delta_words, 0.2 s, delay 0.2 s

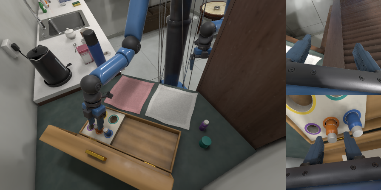R -276 573 264, -18 93 -32, 87 0 -49, 45. L 312 597 641, -1 97 -25, 100 0 -3, 94. Base. Camera 673, -7 80 60, 100 9 0

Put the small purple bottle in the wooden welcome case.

R right 86 up 25 away 7 ccw 8 open 3 L right 0 B500500500
